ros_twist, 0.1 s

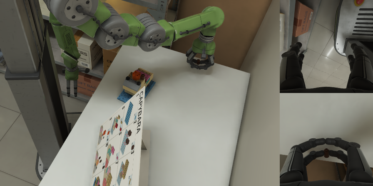R 561 45 840, -2 -8 -100, -97 23 0, 0, tips 18 -8 130, 18 4 130, -18 13 131, -18 -13 131. L -25 262 485, -8 13 -99, -1 -99 -13, 126, tips 18 74 147, 18 -74 147, -18 -74 147, -18 74 147. Base. Camera 172 -843 1815, 10 61 -79, 99 -8 6

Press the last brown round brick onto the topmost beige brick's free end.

right_twist: {linear: {x: 0.022, y: -0.016, z: 0.004}, angular: {x: -0.28, y: 0.03, z: 0.93}}
right_gripper: {position: 0.000}
right_thumb: {thumb_x: 0.000, thumb_y: 0.000, thumb_z: 0.000}
right_index: {index_x: 0.000, index_y: 0.000, index_z: 0.000}
right_middle: {middle_x: 0.000, middle_y: 0.000, middle_z: 0.000}
right_ring: {ring_x: 0.000, ring_y: 0.000, ring_z: 0.000}
left_twist: {linear: {x: 0.000, y: 0.000, z: 0.000}, angular: {x: 0.00, y: 0.00, z: 0.00}}
left_gripper: {position: 0.126}
left_thumb: {thumb_x: 0.000, thumb_y: 0.000, thumb_z: 0.000}
left_index: {index_x: 0.000, index_y: 0.000, index_z: 0.000}
left_middle: {middle_x: 0.000, middle_y: 0.000, middle_z: 0.000}
left_ring: {ring_x: 0.000, ring_y: 0.000, ring_z: 0.000}
cmd_vel: {linear: {x: 0.000, y: 0.000}, angular: {z: 0.00}}
